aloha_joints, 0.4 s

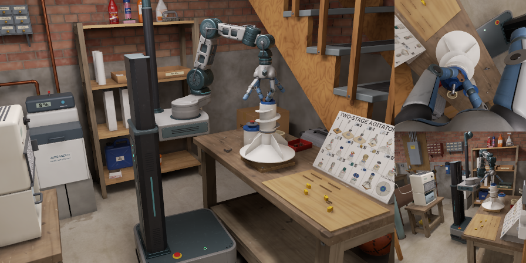R joints -41 92 10 101 0 69 -154, 416 -170 341, 0 0 -100, -24 97 0, 20, tips 0 -19 157, 124 0 138, 0 20 158, -124 0 138. Torso joints 595. Base. Camera -402 -1599 712, 29 90 -31, 95 -32 -5
[-0.722, 1.601, 0.178, 1.755, 0.001, 1.205, -2.696, 0.12, 0.000, -0.019, 0.157, 0.124, 0.000, 0.138, 0.000, 0.020, 0.158, -0.124, 0.000, 0.138, 0.595, 0.000, 0.000, 0.000]

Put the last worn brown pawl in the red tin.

[-0.704, 1.583, 0.151, 1.718, 0.001, 1.269, -2.696, 0.01, 0.000, -0.013, 0.153, 0.117, 0.000, 0.144, 0.000, 0.008, 0.151, -0.117, 0.000, 0.144, 0.595, 0.000, 0.000, 0.000]
